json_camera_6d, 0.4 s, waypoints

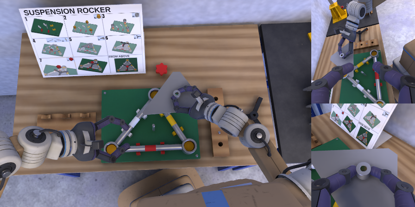R 77 -29 1031, -62 -35 70, 65 -73 21, 19, tips 0 -17 146, 0 18 146. L -81 87 783, 75 -1 66, 4 100 -3, 32, tips 0 25 146, 0 -24 147. Base. Camera 1159, 0 -28 -96
{"right": {"position": [0.077, -0.029, 1.031], "rotation": [-0.437, -0.591, -0.678, 0.653, -0.727, 0.213], "gripper": 0.019, "thumb": [0.000, -0.017, 0.146], "index": [0.000, 0.018, 0.146]}, "left": {"position": [-0.081, 0.087, 0.783], "rotation": [0.664, -0.047, -0.747, 0.042, 0.999, -0.026], "gripper": 0.032, "thumb": [0.000, 0.025, 0.146], "index": [0.000, -0.024, 0.147]}, "base": [0.000, 0.000, 0.000]}

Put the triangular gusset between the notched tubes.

{"right": {"position": [-0.006, 0.072, 1.031], "rotation": [-0.422, -0.602, -0.678, 0.675, -0.708, 0.208], "gripper": 0.004, "thumb": [0.000, 0.002, 0.137], "index": [0.000, -0.008, 0.133]}, "left": {"position": [-0.082, 0.088, 0.783], "rotation": [0.664, -0.047, -0.747, 0.043, 0.999, -0.025], "gripper": 0.032, "thumb": [0.000, 0.025, 0.146], "index": [0.000, -0.024, 0.147]}, "base": [0.000, 0.000, 0.000]}
